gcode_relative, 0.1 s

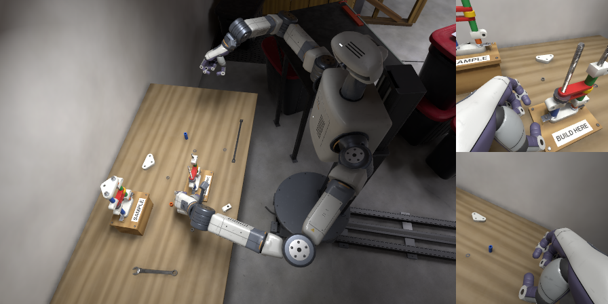R 533 -289 279, 10 30 -95, 98 -20 4, 15, tips 18 25 107, 17 68 108, 7 43 74, -10 40 66, -21 39 59. L 645 187 86, -18 -60 -78, -96 29 0, 19, tips 17 -23 107, 17 -71 107, 7 -44 74, -9 -40 66, -21 -39 60. Base. Camera 477 712 1157, 1 -56 -83, -100 4 -4

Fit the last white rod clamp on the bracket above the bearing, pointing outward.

T1 G91 G1 X0.0 Y0.0 Z0.0 A0.0 B0.0 C0.0 S15.5
T2 G91 G1 X-8.1 Y4.3 Z0.2 A1.4 B-0.7 C-3.4 S19.3
